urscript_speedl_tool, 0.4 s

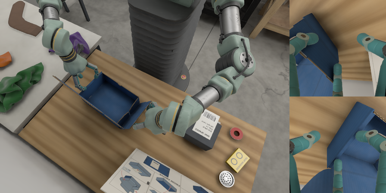R -279 642 389, 11 99 -8, 80 -14 -58, 70, tips 0 -43 147, 37 22 146, -37 22 146. L 2 623 185, -33 91 24, 73 41 -54, 76, tips 0 46 147, 40 -23 147, -40 -23 147. Base. Camera 731, -1 90 43, 100 1 0

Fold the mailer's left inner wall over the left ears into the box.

speedl(in_tool([0.000, 0.000, 0.000, 0.00, 0.00, 0.00]), a=5) # right
rq_move(111) # right
set_thumb([0.000, 0.000, 0.000]) # right
set_index([0.000, 0.000, 0.000]) # right
set_middle([0.000, 0.000, 0.000]) # right
speedl(in_tool([0.000, -0.127, 0.035, 0.10, 0.00, 0.00]), a=5) # left
rq_move(118) # left
set_thumb([0.000, 0.000, 0.000]) # left
set_index([0.000, 0.000, 0.000]) # left
set_middle([0.000, 0.000, 0.000]) # left
set_base([0.000, 0.000, 0.000])
